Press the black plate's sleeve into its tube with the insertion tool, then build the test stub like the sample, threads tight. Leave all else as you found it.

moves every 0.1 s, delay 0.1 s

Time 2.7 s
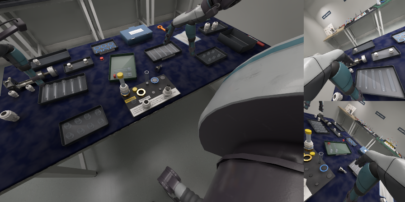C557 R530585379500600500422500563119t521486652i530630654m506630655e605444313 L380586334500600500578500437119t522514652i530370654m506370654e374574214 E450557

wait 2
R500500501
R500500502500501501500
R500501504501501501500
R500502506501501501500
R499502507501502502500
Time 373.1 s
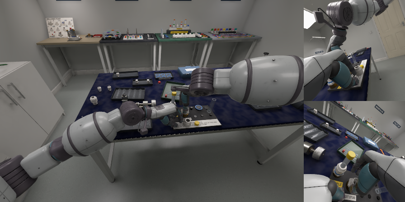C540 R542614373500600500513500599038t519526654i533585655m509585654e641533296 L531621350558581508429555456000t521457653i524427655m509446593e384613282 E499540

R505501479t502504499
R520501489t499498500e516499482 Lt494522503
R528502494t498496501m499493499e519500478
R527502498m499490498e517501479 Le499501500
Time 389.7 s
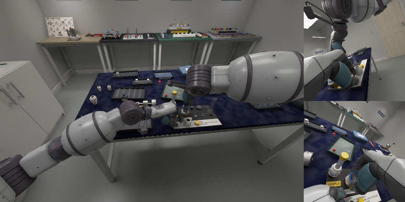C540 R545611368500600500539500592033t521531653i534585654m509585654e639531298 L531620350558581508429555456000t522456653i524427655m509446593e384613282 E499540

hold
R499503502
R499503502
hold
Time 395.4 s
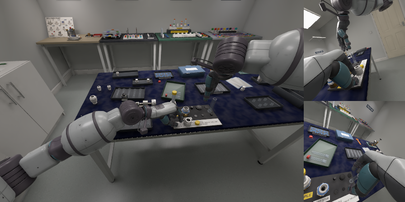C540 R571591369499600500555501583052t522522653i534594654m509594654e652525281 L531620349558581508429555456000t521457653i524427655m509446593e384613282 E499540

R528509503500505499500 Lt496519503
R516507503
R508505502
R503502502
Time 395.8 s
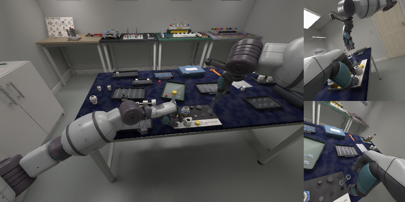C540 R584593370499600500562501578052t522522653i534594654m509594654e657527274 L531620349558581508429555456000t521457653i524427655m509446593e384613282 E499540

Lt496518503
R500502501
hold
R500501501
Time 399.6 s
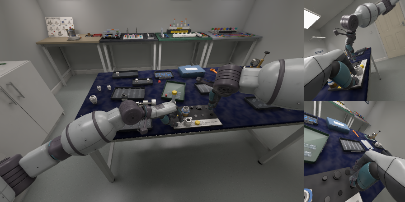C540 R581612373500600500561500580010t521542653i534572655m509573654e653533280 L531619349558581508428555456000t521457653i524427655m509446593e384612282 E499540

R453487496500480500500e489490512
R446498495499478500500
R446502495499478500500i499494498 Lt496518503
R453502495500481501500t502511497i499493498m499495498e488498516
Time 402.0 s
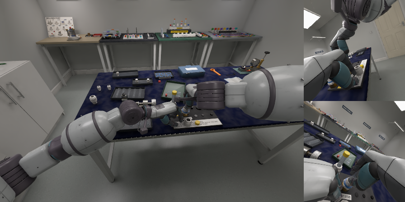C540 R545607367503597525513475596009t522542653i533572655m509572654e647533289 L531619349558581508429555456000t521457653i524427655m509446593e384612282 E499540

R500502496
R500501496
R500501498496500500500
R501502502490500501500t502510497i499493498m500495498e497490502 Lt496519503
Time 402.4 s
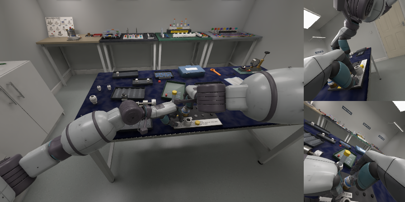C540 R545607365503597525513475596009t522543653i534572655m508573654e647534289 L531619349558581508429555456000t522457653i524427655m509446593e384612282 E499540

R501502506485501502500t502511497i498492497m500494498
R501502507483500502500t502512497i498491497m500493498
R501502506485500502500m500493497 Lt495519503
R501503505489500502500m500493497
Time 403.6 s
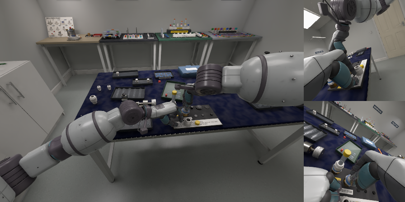C540 R546609368500600500514500599009t522543653i534572655m509572654e645530291 L531619349558581508429555456000t521457653i524427655m509446593e384612282 E499540

Rt501513496m500494497
Rt501506499i499496499m500497499
Rt500499500i499500500m499500500
Ri499501500m500501500
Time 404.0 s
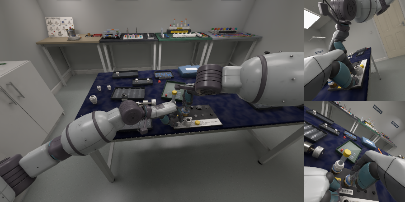C540 R546609368500600500514500599009t522543653i534572655m509572654e645530291 L531619349558581508429555456000t521456653i524427655m509446593e384612282 E499540

Rt500499500i500501500
Rt500499500i500501500m500502500
Rt500499500i500502500m500502500
Rt500495500i499506500m500506500
Rt500492500i500511499m500510500
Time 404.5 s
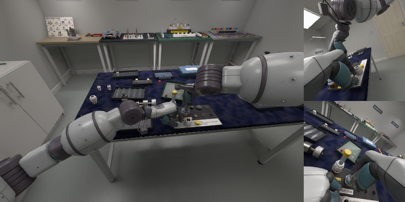C540 R545609368500600500514500599012t522541653i534573655m509574654e645530291 L531619349558581508429555456000t521456653i524427655m509446593e384612282 E499540

Rt500490500i500515499m500513500
Rt500489500i500512500m500511501
Rt500489500i500509500m500510500
hold
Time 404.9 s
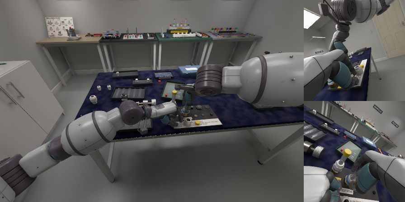C540 R546610368500600500514500599037t521530653i534589654m509588654e645530291 L531619349558581508428555456000t522456653i524427655m509446593e384612282 E499540

hold
hold
R500494502500501500500
R500480502500502500500e500489499
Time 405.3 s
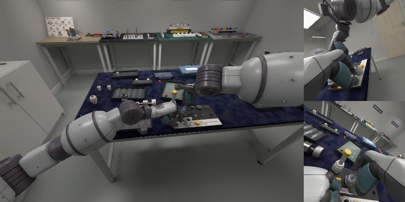C540 R546610368500600500514500599050t521523653i534593654m509594654e645530291 L531619349558581508428555456000t522456653i524427655m509446593e384612282 E499540

R500466501500503500500e498481498
R500455501500505500500e499478497
R501451497499507500500e498478497
R501453491499509500500e499478496
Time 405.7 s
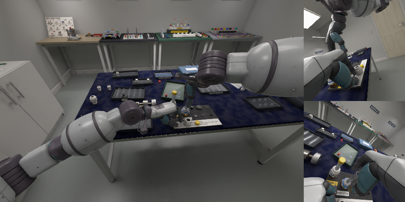C540 R546596368500600501519499598050t521523653i534593654m509594654e644524290 L531619349558581508429555456000t522456653i524427655m509446593e384612282 E499540

R503466478499511500500e501483494
R505486461499515499500e501490495
R506508458499516499500e501499498
R505528467499512499500e500508502
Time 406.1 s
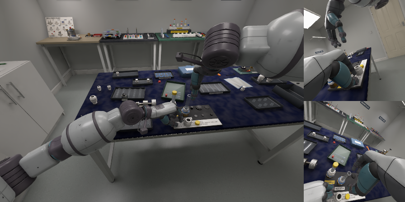C540 R547581358499600500536500593050t521523653i534593654m509594654e645517288 L531620349558581508429555456000t522456653i524427655m509446593e384612282 E499540

R503543480499507499500e499516506
R501551492e499520508
R500548499499501500500e498518508 Lt496519503
R500538501
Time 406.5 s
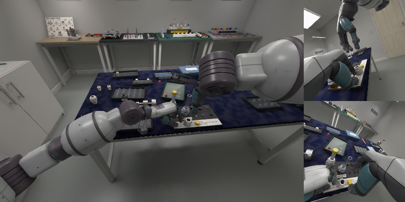C540 R549597348500600500547500588050t521523653i534593654m509594654e645523289 L531619349558581508428555456000t522456653i524427655m509446593e384612282 E499540

R501524501
R500512501
R500506501
hold
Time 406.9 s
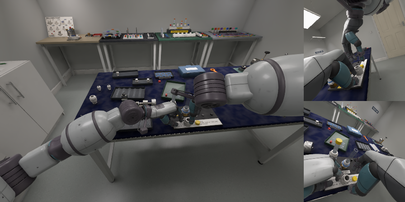C540 R549607347500600500547500588050t521523653i534593654m509594654e644527291 L531619349558581508428555456000t522456653i524427655m509446593e384612282 E499540

hold
hold
R495505504
R490511507
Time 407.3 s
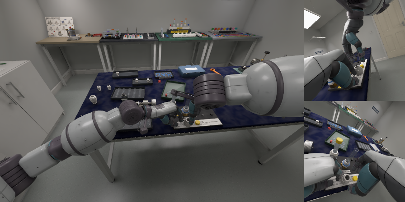C540 R548608348500600500547500588050t521523653i534593654m509594654e644528291 L531619349558581508428555456000t522456653i524427655m509446593e384612282 E499540

R491518506
R496523504e493509508
R499522501e496508505
R500517501e498507503
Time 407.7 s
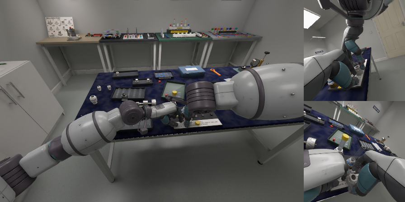C540 R545616349500600500547500588050t521523653i534593654m509594654e641532296 L531620349558581508429555456000t522456653i524427655m509446593e384612282 E499540

R501511501e499505501 Lt495519503
hold
hold
R500501500
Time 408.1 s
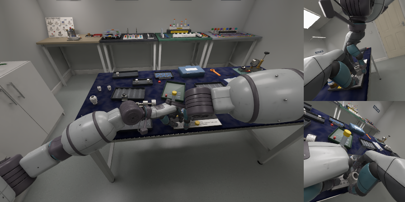C540 R545620350500600500547500588050t521523653i534593654m509594654e640534297 L531620350558581508429555456000t521457653i524427655m509446593e384613282 E499540

Lt496519503
hold
Rt500505500i500498500m500497500
Rt500506500i500496500m500496500
Rt500506500 Lt496520503
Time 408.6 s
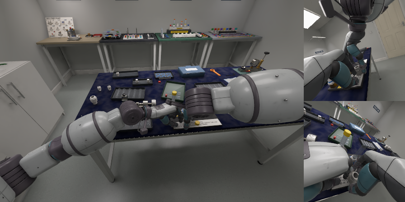C540 R545620349500600500547500588047t521525653i534592654m509592654e640534297 L531620350558581508429555456000t521456653i524427655m509446593e384613282 E499540

Rt500504500i500496501m500496501
Rt500504500i500496501m501496501
Rt500504500i500496500m501496500
Rt500504500i500494500m500494500
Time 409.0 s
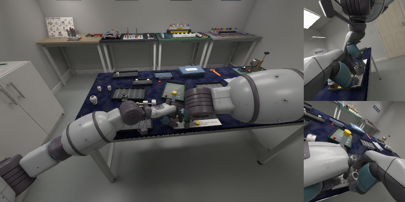C540 R545620349500600500547500588036t522531653i534587655m509587655e640534297 L531620350558581508429555456000t522456653i524427655m509446593e384613282 E499540

Rt500499500i500498500m500494500
Rm500495500
Rt501511497i499494498m500497498
Rt502524494i499489497m499493496
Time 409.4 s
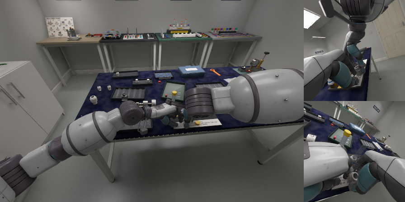C540 R545620349500600500547500588034t521529654i534584655m509582655e640534297 L531620350558581508429555456000t522456653i524427655m509446593e384613282 E499540

hold
R501496501
R501485501
R502474501500498500500i498489497m500492497
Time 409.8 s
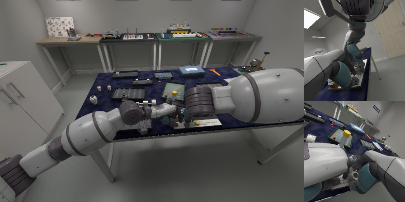C540 R545619349500600500547500588030t521533653i534584655m509582654e640533296 L531620349558581508429555456000t522456653i524427655m509446593e384612282 E499540

R502467501500495500500t502521494e508483489
R502464500500489500500e512481483 Le500504499
R501463501500481500500t502522494i498488497e518485475
R501463502500476500500t502523494i498487497m500491497e522489470 Lt495521503
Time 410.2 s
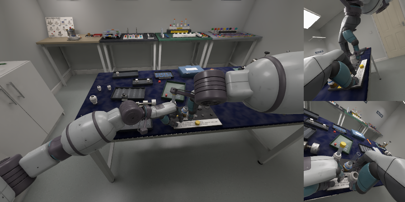C540 R546603349500600500536500593030t521533653i534584655m509582654e644526291 L531620349558581508429555456000t522456653i524427655m509446593e384612282 E499540

R502464501500474500500t503526492i498486496m500490496e521489468
R502466503500474501500t503528491i498484496m500489496
R501468506499475501500
R501476513499476501500
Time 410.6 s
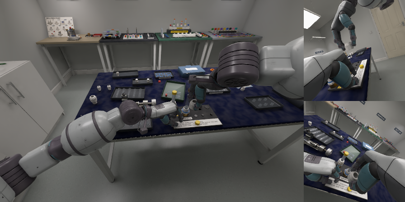C540 R547587350500600501498499600029t521534653i534584655m509582654e653522278 L531619349558581508429555456000t521456653i524427655m509446593e384612282 E499540

R500488523500477501500
R499497530500478501500e500500500
R499502534500479500500 L500510501
R500503531500481500500 Lt496520502
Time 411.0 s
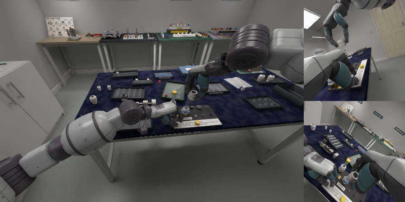C540 R546582359501600500464500593029t521534653i534584655m509582654e655522275 L531619349558581508428555456000t521457653i524427655m509446593e384612282 E499540

R500505525500485501500
R500506516500491501500
R500506508
R500504503 Lt496520503
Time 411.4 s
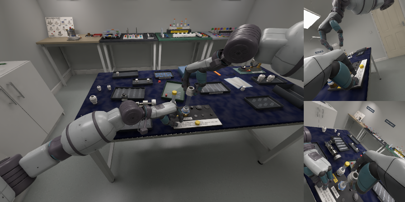C540 R546584368500600500447500585029t521534653i534584655m509582654e653523278 L531620349558581508428555456000t521457652i524427655m509446593e384612282 E499540

hold
hold
hold
R502508502
R503515502499499500500
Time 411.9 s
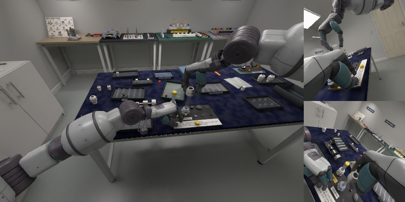C540 R546584368500600500447500585029t521534653i534584655m509582654e653523278 L531620349558581508428555456000t521457652i524427655m509446593e384612282 E499540

R502519502e501503500
R501518502 Lt496519504
R500514501
R500510501
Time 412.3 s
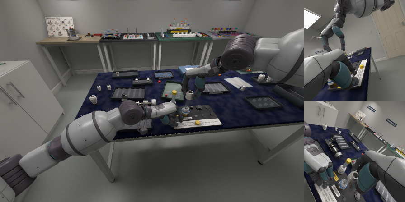C540 R547591368500600499447501585029t521534653i534584655m509582654e653525279 L531619349558581508428555456000t521456652i524427655m509446593e384612282 E499540

R500509501
R500508501
hold
hold
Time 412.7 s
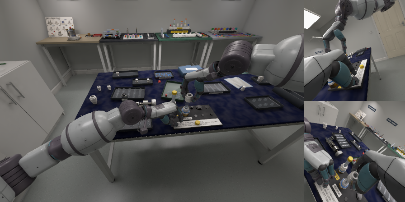C540 R547595368500600499447501585029t521534653i534584655m509582654e654527279 L531619349558581508428555456000t521456653i524427655m509446593e384612282 E499540

hold
R500512501 Lt496520502
R500522501
R501528501e500507502
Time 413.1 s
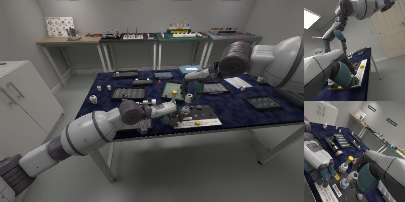C540 R547596368500600500447500585029t521534653i534584655m509582654e654527279 L531619349558581508429555457000t521456653i524427655m509446593e384612282 E499540

R501526502
R500519501500501501500
R500513500500502500500
R500508501501502500500
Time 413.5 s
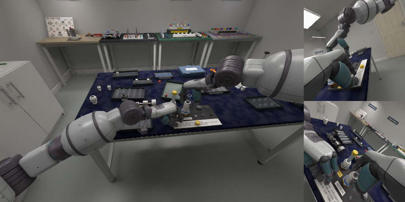C540 R547607368500600499447500585029t521534653i534584655m509582654e653531280 L531620349558581508428555456000t521456653i524427655m509446593e384612282 E499540

R499508501500504500500t503525493i498485496m499490497
R500508501500510500500t503519495i498488496m499493498
R500508501500518500500t503520494i498487496m499492497 Lt497520503
R500505500500525500500t503522494i498486496m500491497e494501509
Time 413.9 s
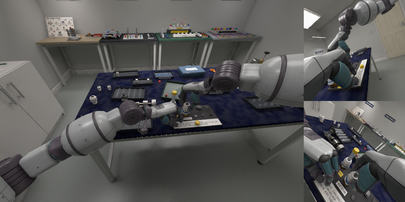C540 R546610368500600500454500589029t521534653i534584655m509583654e653533281 L531620349558581508428555456000t521456653i524427655m509446593e384612282 E499540

R499504500500530499500t503525493i497484496m500490497e490499515
R499504500500534499500t503528491i497483495m500489496e485499521
R499503501500536499500e480500526
R499503501499537499500
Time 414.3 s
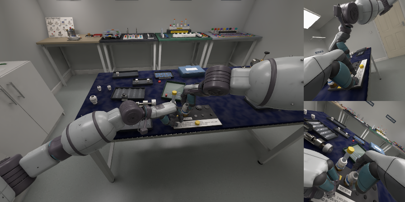C540 R546611368499600500490500599029t522534653i534584655m509582654e648533287 L531620349558581508428555456000t522456653i524427655m509446593e384613282 E499540

R499503501499534499500e474498529
R499503501499521499500
hold
R500503501499501499500
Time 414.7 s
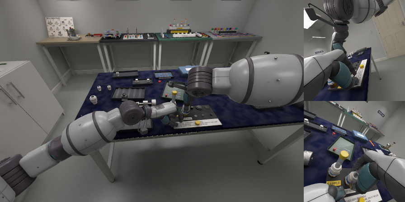C540 R546611368499600500539500592029t521534653i534584654m509582654e640533297 L531620349558581508428555456000t522457653i524427655m509446593e384612282 E499540

hold
Rt503521494i498487497m500492497
Rt501507498i499496499m500497499
Rt500499500i500501500m500501500
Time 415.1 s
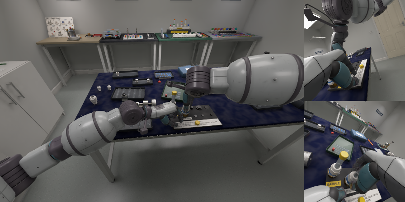C540 R546611368500600500542500591029t521534653i534584654m509582654e639533298 L531620349558581508429555456000t521456653i524427655m509446593e384612282 E499540

hold
Ri500501500m500501500 Lt497520504
Rt501500500i500501500m500501500
Rt500498500i500503500m500503500
R500502501500500500500t500494500i500506500m500506500
Rt500493500m500507500
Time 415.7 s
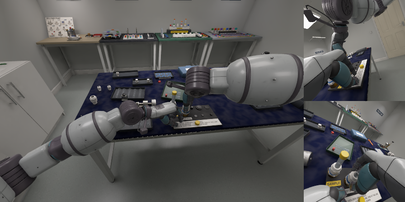C540 R546612368500600500542500591036t521530653i534588655m509586654e639533298 L531620349558581508429555456000t522456654i524427655m509446593e384612282 E499540

Rt501496500i500502500m500504500
R500501501500499500500i500499500m500501500
R500501501499495500500 Lt496521502
R501502502499489500500
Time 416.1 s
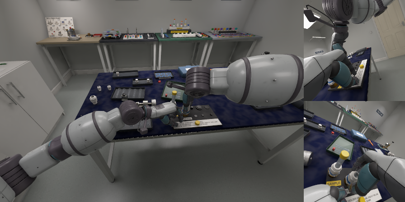C540 R545612368500600500541500591045t521525653i534591655m509591654e639533298 L531620349558581508429555456000t522456654i524427655m509446593e384612282 E499540

R501502502500483500500
R501502501500479501500e515500483
R501501501500477501500
R501501501500478501500
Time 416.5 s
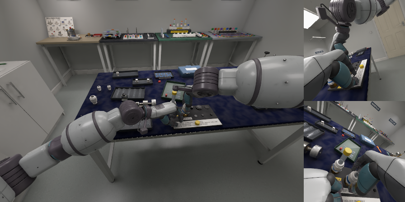C540 R546612368500600500519500598045t522525653i534591655m509591654e644533293 L531620349558581508429555456000t522456653i524427655m509446593e384612282 E499540

R500502501500483501500
R501502503500488501500
R509501512500493501500e505498493
R514501519e501497497
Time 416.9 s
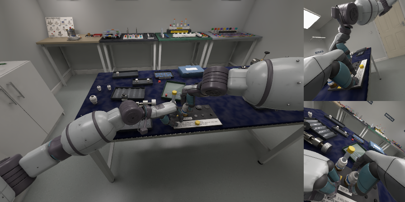C540 R546612369500600500492500600045t522525653i534590655m509591654e648534287 L531619349558581508429555456000t521457653i524427655m509446593e384612282 E499540

R503501510500500500500
R488501499t500504500 Lt497520503
R478501499t502506500
R476501504t503507500
